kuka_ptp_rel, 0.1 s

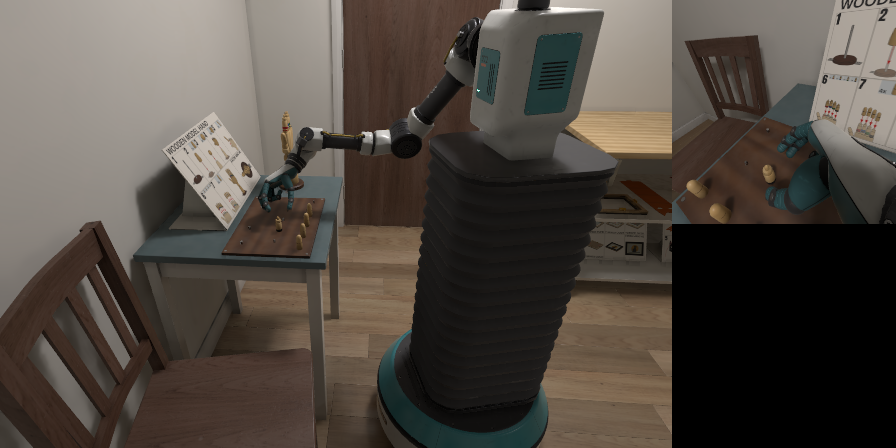R joints 23 21 74 62 -62 0, 565 -242 798, -1 67 -74, 100 1 0, 49, tips 15 15 125, 24 78 126, 6 79 125, -10 40 66, -21 39 60. Torso joints 357. Base. Camera 537 874 1366, -11 -86 -50, -99 14 -2

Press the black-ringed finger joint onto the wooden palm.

PTP_REL {A1 0.20, A2 -0.47, A3 -0.86, A4 -0.19, A5 0.37, A6 -0.62}
GRIP(43.0)
SET_thumb({thumb_x 0.0, thumb_y 5.0, thumb_z 0.0})
SET_index({index_x 0.0, index_y -5.9, index_z 0.0})
SET_middle({middle_x 0.2, middle_y -5.2, middle_z -0.3})
